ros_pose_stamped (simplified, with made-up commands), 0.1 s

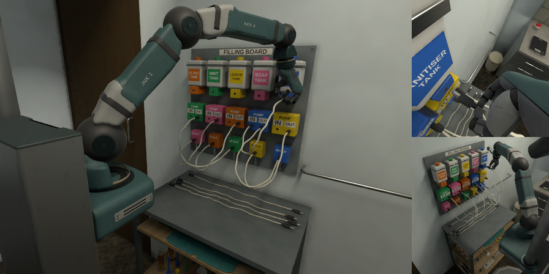R 635 -276 483, 30 48 -82, 0 -86 -50, 0, tips 18 35 106, 19 51 108, 6 45 63. Base. Camera -251 -489 591, 82 50 -28, 53 -85 3
pose: {position: {x: 0.6346, y: -0.2755, z: 0.4829}, orientation: {x: -0.954, y: 0.038, z: -0.148, w: 0.259}}
gripper: {position: 0.0000}
thumb: {thumb_x: 0.0181, thumb_y: 0.0349, thumb_z: 0.1065}
index: {index_x: 0.0191, index_y: 0.0510, index_z: 0.1083}
middle: {middle_x: 0.0064, middle_y: 0.0451, middle_z: 0.0626}
base: {forward: 0.0000, left: 0.0000, turn_left: 0.000}

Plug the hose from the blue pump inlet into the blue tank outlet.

pose: {position: {x: 0.6389, y: -0.2734, z: 0.4789}, orientation: {x: -0.953, y: 0.043, z: -0.146, w: 0.261}}
gripper: {position: 0.0003}
thumb: {thumb_x: 0.0182, thumb_y: 0.0423, thumb_z: 0.1032}
index: {index_x: 0.0208, index_y: 0.0429, index_z: 0.1031}
middle: {middle_x: 0.0064, middle_y: 0.0446, middle_z: 0.0630}
